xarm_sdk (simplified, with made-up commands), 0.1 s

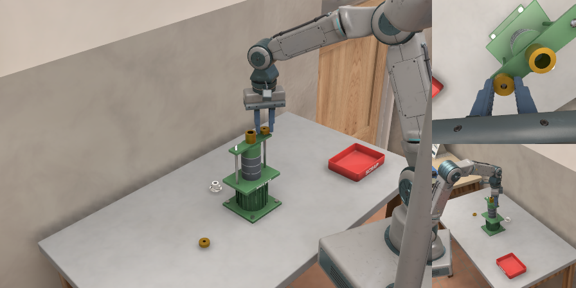R 488 220 1026, 0 0 -100, 25 97 0, 27. Camera -646 733 1719, 82 -26 -51, -34 -94 -6
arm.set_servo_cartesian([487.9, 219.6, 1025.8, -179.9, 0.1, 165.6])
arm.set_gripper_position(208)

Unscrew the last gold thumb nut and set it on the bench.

arm.set_servo_cartesian([486.9, 220.6, 1026.6, -180.4, 0.0, 169.1])
arm.set_gripper_position(0)
